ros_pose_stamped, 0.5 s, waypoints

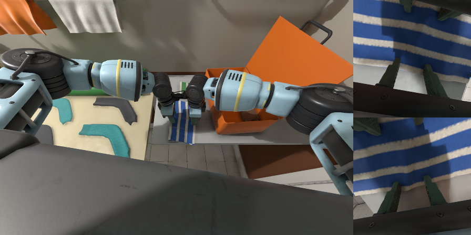R 507 -20 802, 1 -4 -100, 100 9 0, 46. L 499 81 805, 2 -18 -98, -100 -8 -1, 46. Base. Head 9 57. Camera 179 11 1307, 53 9 -84, 16 -99 0
right_pose: {position: {x: 0.5066, y: -0.0203, z: 0.8020}, orientation: {x: 0.675, y: 0.738, z: -0.012, w: 0.015}}
right_gripper: {position: 0.0460}
left_pose: {position: {x: 0.4989, y: 0.0810, z: 0.8052}, orientation: {x: 0.731, y: -0.676, z: 0.070, w: 0.059}}
left_gripper: {position: 0.0459}
base: {forward: 0.0000, left: 0.0000, turn_left: 0.000}
head: {pan: 0.162, tilt: 1.001}

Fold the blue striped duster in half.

right_pose: {position: {x: 0.5046, y: -0.0199, z: 0.7983}, orientation: {x: 0.684, y: 0.729, z: -0.010, w: 0.014}}
left_pose: {position: {x: 0.4996, y: 0.0832, z: 0.8012}, orientation: {x: 0.726, y: -0.683, z: 0.060, w: 0.054}}
head: {pan: 0.161, tilt: 1.000}
